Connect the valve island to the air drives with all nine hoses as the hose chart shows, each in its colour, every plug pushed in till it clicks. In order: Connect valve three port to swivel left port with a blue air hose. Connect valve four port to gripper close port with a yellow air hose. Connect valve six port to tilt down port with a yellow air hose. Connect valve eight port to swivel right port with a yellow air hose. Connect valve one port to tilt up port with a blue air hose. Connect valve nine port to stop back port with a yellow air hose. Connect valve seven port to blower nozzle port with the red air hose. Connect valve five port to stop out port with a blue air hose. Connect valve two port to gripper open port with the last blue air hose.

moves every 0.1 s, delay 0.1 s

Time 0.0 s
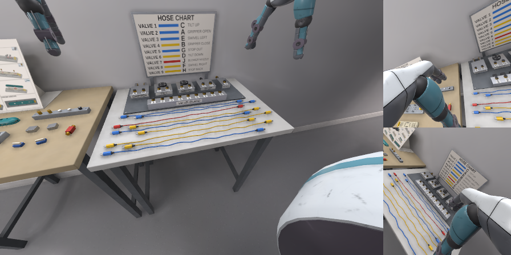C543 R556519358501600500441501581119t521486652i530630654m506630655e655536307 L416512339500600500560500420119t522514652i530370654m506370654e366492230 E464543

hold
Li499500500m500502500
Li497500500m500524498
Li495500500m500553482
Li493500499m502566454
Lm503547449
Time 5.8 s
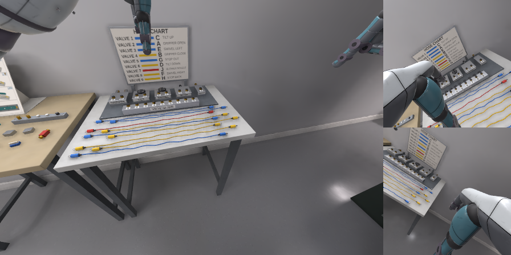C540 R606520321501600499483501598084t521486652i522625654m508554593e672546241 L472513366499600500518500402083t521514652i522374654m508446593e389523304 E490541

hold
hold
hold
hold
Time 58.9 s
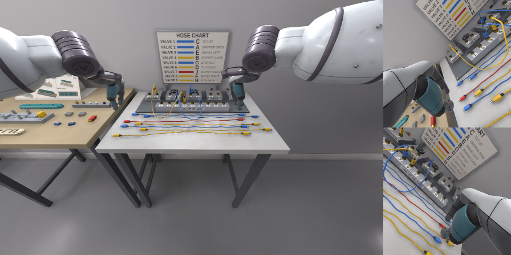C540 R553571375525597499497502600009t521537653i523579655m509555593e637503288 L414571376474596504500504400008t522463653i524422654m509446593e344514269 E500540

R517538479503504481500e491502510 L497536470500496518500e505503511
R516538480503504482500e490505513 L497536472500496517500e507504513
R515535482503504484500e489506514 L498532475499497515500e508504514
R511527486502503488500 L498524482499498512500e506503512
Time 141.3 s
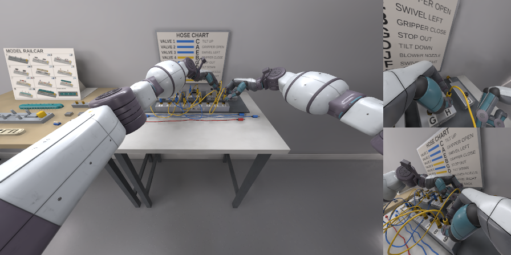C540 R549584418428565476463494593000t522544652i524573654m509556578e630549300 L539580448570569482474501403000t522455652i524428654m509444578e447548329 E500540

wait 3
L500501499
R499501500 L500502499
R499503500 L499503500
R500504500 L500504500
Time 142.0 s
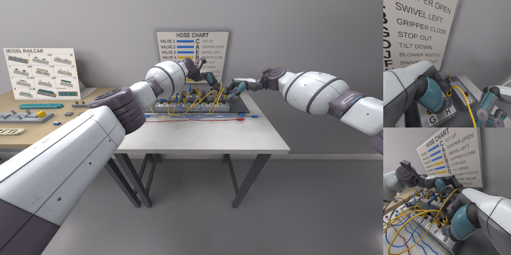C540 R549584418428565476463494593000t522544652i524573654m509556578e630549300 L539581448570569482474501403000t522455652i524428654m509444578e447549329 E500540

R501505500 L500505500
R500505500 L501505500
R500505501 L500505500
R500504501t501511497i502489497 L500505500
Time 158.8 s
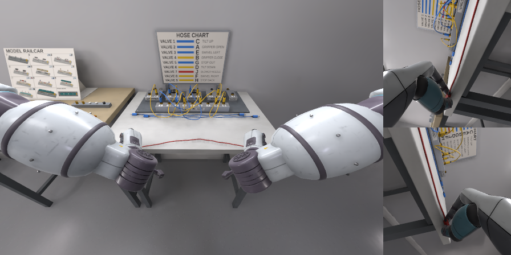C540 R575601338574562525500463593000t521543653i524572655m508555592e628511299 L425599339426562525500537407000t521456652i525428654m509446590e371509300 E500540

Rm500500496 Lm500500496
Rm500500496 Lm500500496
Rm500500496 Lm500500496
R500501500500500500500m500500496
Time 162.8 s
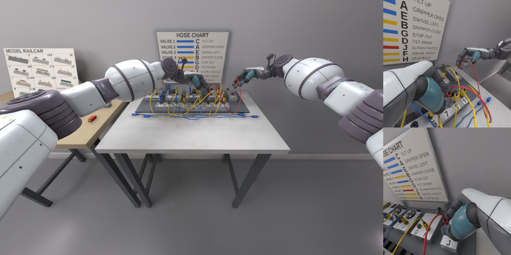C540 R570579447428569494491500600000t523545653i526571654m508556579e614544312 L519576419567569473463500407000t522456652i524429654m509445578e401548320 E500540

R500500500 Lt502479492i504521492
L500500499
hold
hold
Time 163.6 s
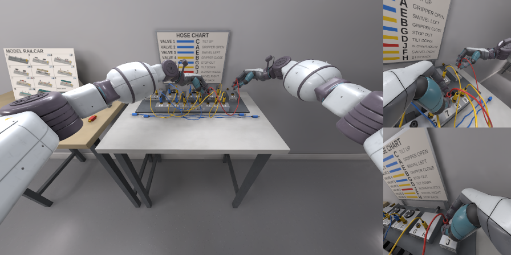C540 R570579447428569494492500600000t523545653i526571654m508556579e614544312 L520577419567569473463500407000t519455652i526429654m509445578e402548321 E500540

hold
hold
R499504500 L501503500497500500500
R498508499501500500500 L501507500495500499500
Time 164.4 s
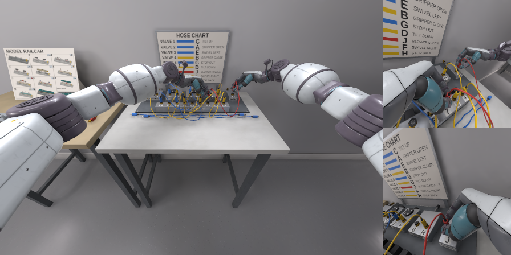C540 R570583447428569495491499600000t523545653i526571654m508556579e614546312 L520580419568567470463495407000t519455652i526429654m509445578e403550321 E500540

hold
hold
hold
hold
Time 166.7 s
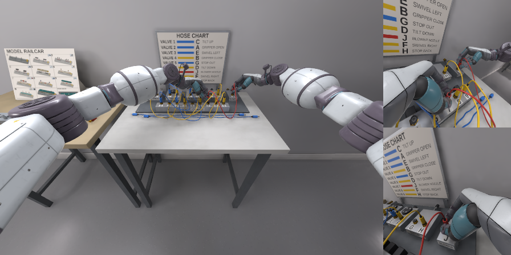C539 R570586447430571501491491599000t525545653i525572654m508556579e617549310 L520583419566568470463494407000t519455652i525429654m509445578e404550322 E500540

R500512501e501501499 L500512502t506470488
R500512501 L501512502
R501514500 L501513502
R501516501 L501515502
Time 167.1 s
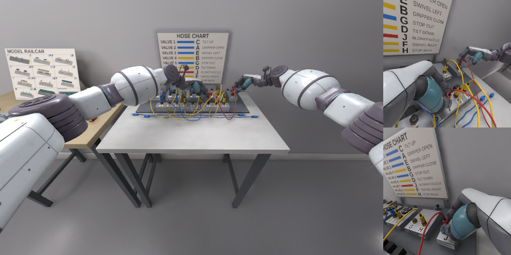C539 R570587448430571502492489599000t525545652i524572654m508556579e619550310 L520584420566568470463495407000t519455652i527430654m509445578e404550322 E500540

R501518501 L501516502
R499516502t501527489 L502516502
R499516501t498528488i506471487 L502516502
hold
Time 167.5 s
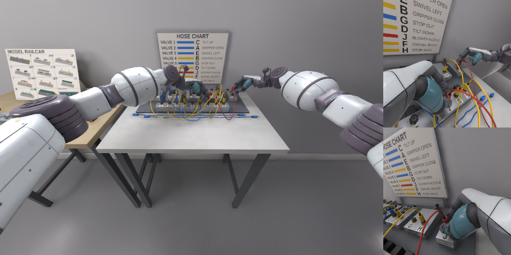C539 R570588448430571502492489599000t527546652i524573654m508556579e618551310 L520584420567568470463495407000t520455652i527430654m509445578e404551323 E500540

hold
R500516502
hold
hold
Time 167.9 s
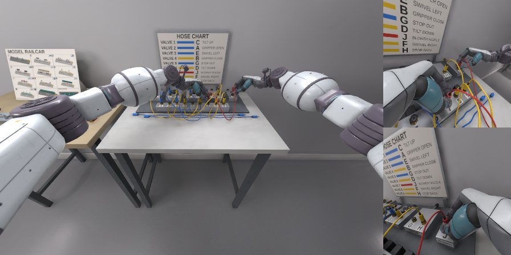C539 R570588448430571502492489599000t526547652i524573654m508556579e618551310 L520584420567568470463495407000t520455652i527430654m509445578e404551323 E500540

R500513502 L503516504497501503500
R501513502 L503515505496501504500
R502513503 L504516504497500503500
hold
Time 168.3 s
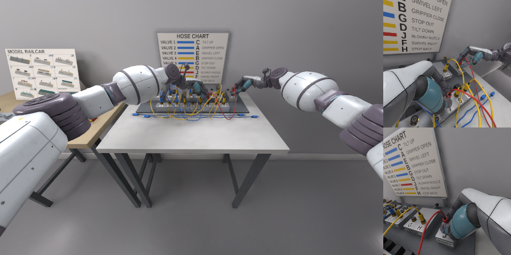C539 R570588448429571502492489599000t527547652i524573654m508556579e618551310 L520584420564569468463491407000t520456652i527430654m509445578e407549324 E500540

R501514502
hold
hold
R501508502 L502508503
R501503502t499521492i504477491 L502505503t505470488
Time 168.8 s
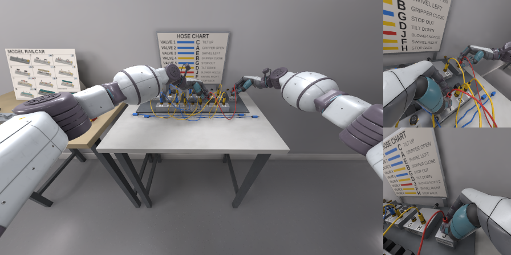C539 R571588448429571502492489599000t527547652i524573654m508556579e618551310 L520585420564569467463490407000t520456652i527430654m509445578e407549324 E500540

R501503502499500500500t499507498i501492498 L502504503t504478492i501520491m500500504
Rt501500500i500501500 Lt503494498i499505498m500501507
Lt502505501i497492501m500503511
Rt500500499 Lt503506501i498490501m499500511
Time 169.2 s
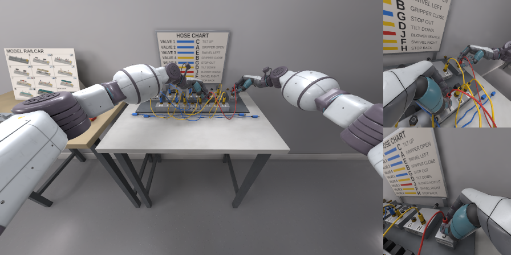C539 R570588447430571501491490599000t527545653i524574655m508556579e618551309 L520584420564570467463490408000t519457652i525430654m509446584e407549323 E500540

Ri500501500 Lt502506501i497490501
Rt499498500i500503500 Lt501504500i499496500m500499503
Rt498498500i499504500 Lm500500501
Rt498498500i499502500 Li500501500
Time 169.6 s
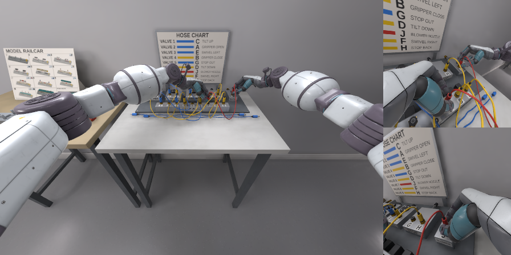C540 R570589447430571501492490599003t527542652i524576655m508556579e618551308 L521585420564570467463490407011t522464653i523420655m508446593e407549323 E500540

hold
R500500500t499498500m500500502 L500501501
R501498500t498497500m500498508 L498498502t499499500
R504495500t497497501i500501500m500499505 L494493503
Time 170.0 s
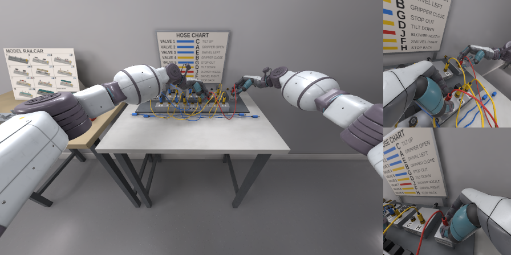C540 R570589447430571501491490599006t526540652i523578655m508556580e618551308 L521585420564570467463490407011t522465653i523421655m508446593e407549323 E500540

R507490500t497498501m500497506 L489485506
R509485499m500498505 L485477508t499499500e497488500
R511479498 L483469509e498483501
R514475497t499500500m500500503 L481464509e498482501
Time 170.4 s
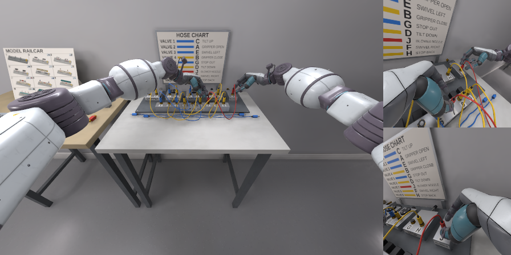C540 R574584447430571501492490599008t522538653i523579655m509552588e619549308 L515578423564570467463490407010t522464653i523421655m508446593e406546322 E500540

R515470496m500501502 L480464506500500502500t500499500e496479500
R514468495m500501502 L476467504501500504500
R512468494500500498500m500501502e508481496 L468476497502499508500
R511474492500500495500m500501502e510479494 L460487491503498512500
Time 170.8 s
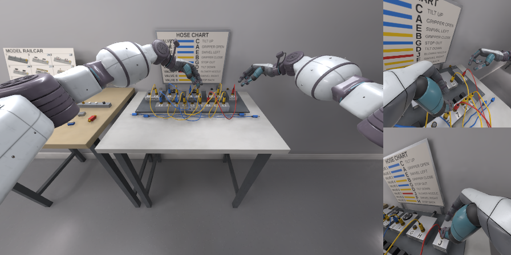C540 R580570445430571501492490599008t522538653i523579655m509553591e622543306 L505563425561572468464489407009t521463653i523421655m508446593e403537322 E500540

R507481488500500492500e514480489 L455494486505497515500
R504489485500501489500m500501501 L452499483505497517500
R503495483501502487500 L452501482505498518500
R502498481501502486500 L452502482505498518500e469476479
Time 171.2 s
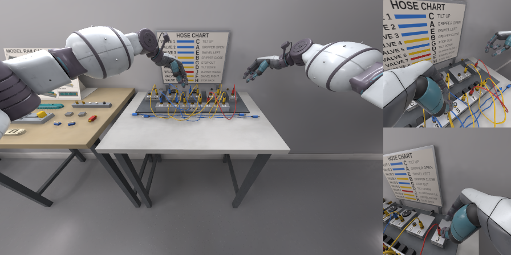C540 R583564440440580502492491599009t522538653i523579655m509554593e628534302 L485562419544586476471489405009t521463653i523421655m508446593e389527315 E500540

R502500480500501485500 L452503482505497518500e470477478
R501499481500501485500 L451501483505497518500e474480479
R500499481501501485500 L451502483505498519500e476483479
R500500481501501485500 L452503483505498519500e478483479
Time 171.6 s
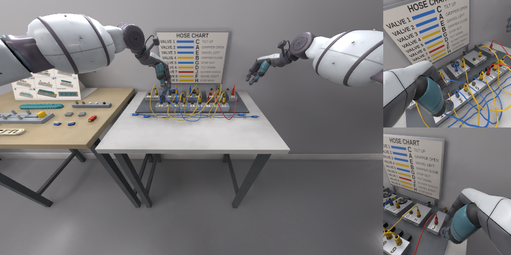C540 R585564431462592505492491599009t522538653i523579655m509554593e638524293 L460564411518598487479491403009t521463653i523421655m508446593e373517303 E500540

R501502481500502484500 L453504482505497518500e479485479
R501500481500502484500 L453503483505497518500e479488478
R500499481500501485500 L454505484505497518500e482489480
R499501481500501485500 L459509485505497519500
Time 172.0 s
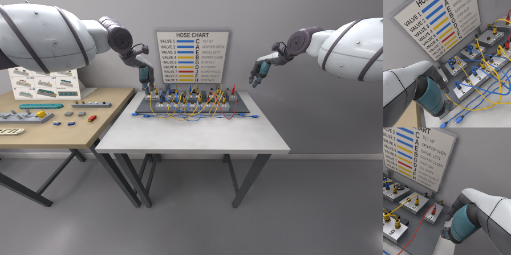C540 R586564422484598507493492599009t522538653i523579655m509554593e641517287 L438565403492600495486494401009t521463653i523421655m508446593e363511293 E500540

R500502481500501485500 L470516488505497519500
R501502482500501484500e501484494 L481524492505497519500
R501503482500502484500 L490531496504497519500
R500506482500502485500 L496535497504497518500
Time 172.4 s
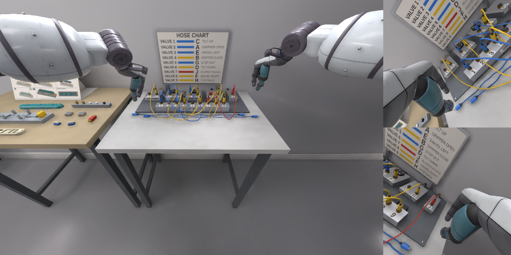C540 R587565415504600508493493599009t522538653i523579655m509554593e642513285 L427572400469595501492499400009t521463653i523421655m508446593e361510290 E500540

R500512483500502485500 L499537498505497517500e515504516
R500518484500501485500 L500535498505498516500e517504517
R500525485500501485500 L503530499503498513500e516505516
R500532485500502484500 L506525499502499508500
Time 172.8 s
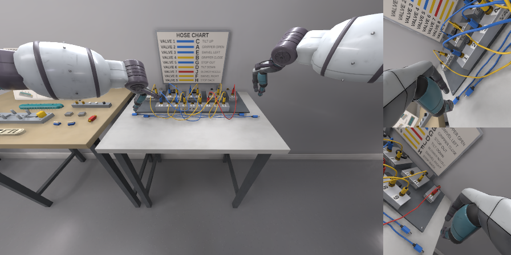C540 R588570407526596508494493600009t522538653i523579655m509554593e642509284 L425586399447585506495504400009t521463653i523421655m508446593e366512296 E500540

R499535486500502484500e493501509 L511516500501500504500
R499535486500502485500e492501510 L513511500
R499532487500501486500 L515506500
R500529488500501488500 L514504499
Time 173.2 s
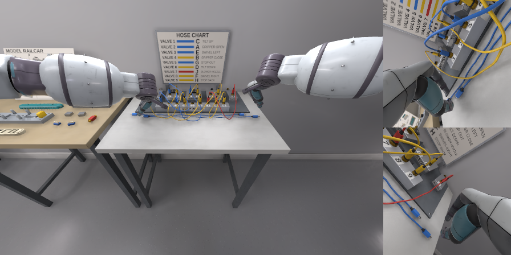C540 R589586400549587508495494600009t522538653i523579655m509554593e639511288 L430593399443582506496505400009t521463653i523421655m508446593e372514302 E500540

R500521492500501491500 L512501500
R500513495500501495500 L508500500
R500506497500501497500
hold
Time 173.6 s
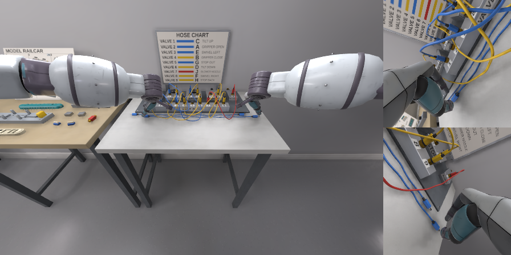C540 R589592398557582507496494600009t522538653i523579655m509554593e637513290 L434593399443582507496505400009t521463653i523421655m508446593e374515304 E500540

L500500500
hold
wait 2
R500507499500503500500 L500504497500498500500
R500513498500506500500e494502507 L501508494500496500500
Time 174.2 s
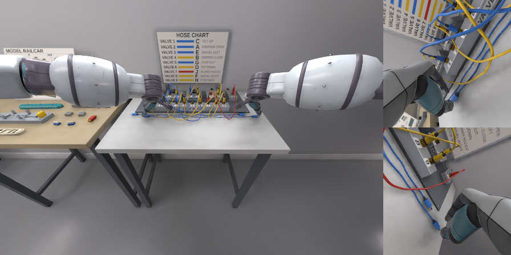C540 R589592398557582507497494600009t522538653i523579655m509554593e637514291 L434593399443582506496505400009t521463653i523421655m508446593e375515304 E500540

R500514495500505500500 L501509491
R500510492 L501507489
R500508489 L500505489
R500505489 L500504491
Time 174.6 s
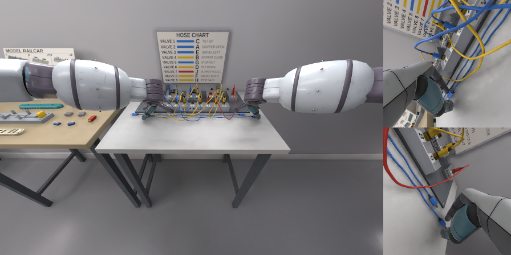C540 R589598395558582504502494600009t522538653i523579655m509554593e636515292 L434596395443582505499505400009t521463653i523421655m508446593e374516304 E500540

R500504493 L500504494
R500504497 L499504498i500501500e501497500
Rt500499500 Le501496500
hold
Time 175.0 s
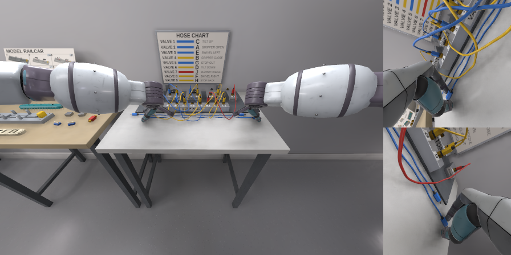C540 R589599392558582504502494600008t521538653i523579655m509554593e638516291 L434597393443582505499505400008t520462653i523421655m508446593e374516304 E500540

hold
Rt501500500i500499500 Lt501500501i500502500
Rt501504500i500496500 Lt501497500i501505500
Lt501496500i501505500
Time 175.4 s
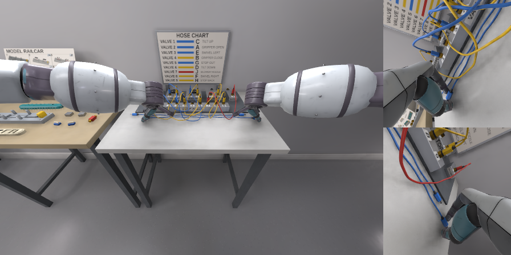C540 R589599392558582504502494600007t520539653i523578655m509554593e638516291 L434598393443582505499505400006t520461653i523423655m508446593e374516304 E500540

Ri500495500 Lt501495500i501506500
Rt501504500i500501500 Lt501496500i500500499
Lt501496500i500499499
Rt501504500i500502500 Lt501496500
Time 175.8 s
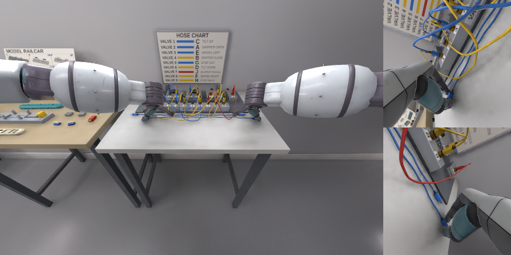C540 R589599392558582504502494600002t520543653i524576655m509554593e638516291 L434598393443582505499505400001t520456653i524425655m508446593e374516304 E500540

Rt502504500 Lt501496500
Rt502504500 Lt501499499i500501500
Rt501504500 Lt502496498i501504499m500500497
Rt501505500 Li501505499m500501496
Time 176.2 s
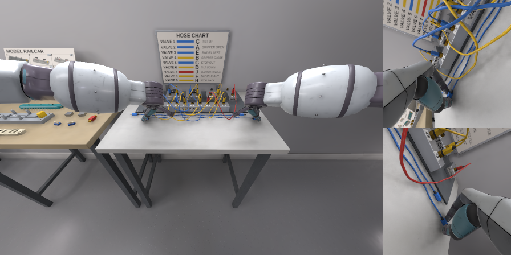C540 R589599392558581504502494600000t520546653i524577655m509554593e638516291 L434598393442582505499505400000t520455653i524424655m508446593e374516304 E500540

Rt501502499i500497499m500500499 Lt501496499
Rt502504498i501493498m500500496 Lm500500496
Lm500500496
Rt502505499m500500496 Lm500500496
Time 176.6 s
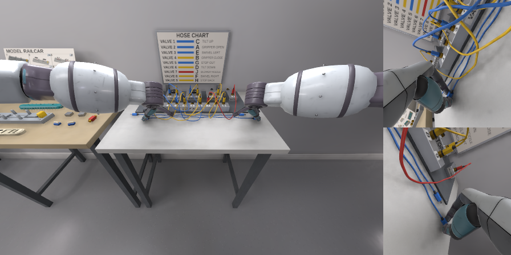C540 R589599392558581504502494600000t520547653i524575654m509554591e638516291 L434598393442582505499505400000t521454652i524425654m508446588e374516304 E500540

Rm500500496 Lm500500496
Rm500500496
Rm500500496 Lm500499498
hold
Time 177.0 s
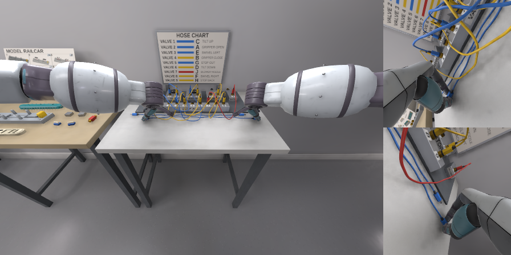C540 R589599392558582504502494600000t520548653i524575654m509555585e638516291 L434598393442582505499505400000t521453652i524425654m508446583e374516304 E500540

R500501500m500500497 L500502499
R499501494 L499502494
R499501487e504498495 L499502487
R498501478e507496491 L498502477
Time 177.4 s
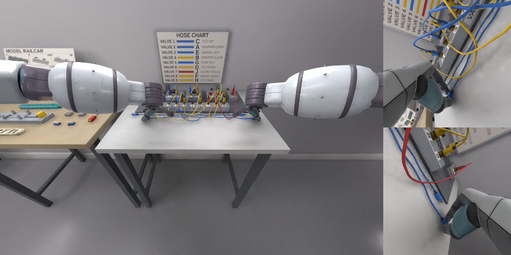C540 R589599390558582504502494600000t520548653i524575654m509555582e638516290 L434598391443582505499506400000t521453652i524425655m508445583e373516303 E500540

R497501470 L496502470
R495501465499500500500 L494502466e485499487
R493502464 L493502464t500498500i501505499e485497486
R491502463 L491502462e483500484
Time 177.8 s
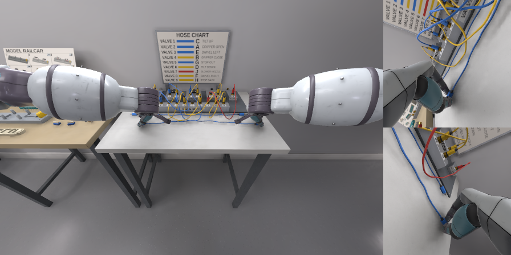C540 R587599377558582504501494600000t520548653i524575654m509555582e642515286 L432598378443582506499506400000t521453652i524425655m508445583e368516299 E500540

R490502461499500500500 L490502460499499500500t500497499e483500483
R489502460 L489502460i501505498
R489502460 L489502460
R489503460499500500500e505501494 L489502460e484502481
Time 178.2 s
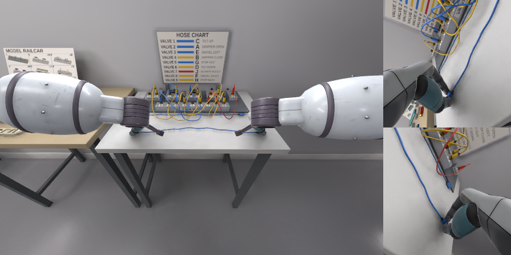C540 R582599361557582505501493600000t520548653i524575654m509555582e646515281 L428597361443582506499507400000t520453652i524426654m508445583e359516291 E500540

R489503462e503499495 L489502462t501496499i500504499e485501483
R491503466e502500497 L491501467e488501485
R493503472498500499500 L493501473
R496503482 L495501482
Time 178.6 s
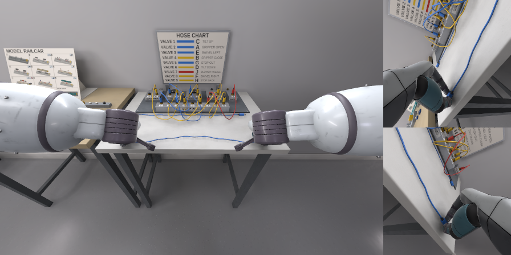C540 R578599345557582506500493600000t520549653i524576654m509555582e648516278 L425597346443582506499506400000t520453652i524426654m508445583e352517283 E500540

R498503490t502502499i501496499 L497501490499499501500t501498499i501504499
Rt500501500i500499500 L499501496t500499500i500501500
R500503498t500499500i500501500 L500501499499499500500t500501500i500499500
hold
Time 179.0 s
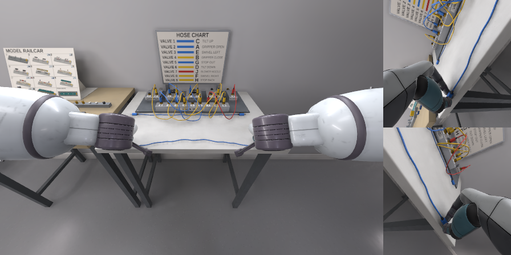C540 R577599341558582505500494600000t520549653i524576655m509555582e648516278 L423597341442582505500506400000t520454652i524425654m508445583e350517280 E500540

Rt500499500 Lt500501500i500499500
Rt500498500i500501500 Lt500501500i500499500
Rt500496500i500502500 Lt500503500i499497500
Rt500496500i499504500
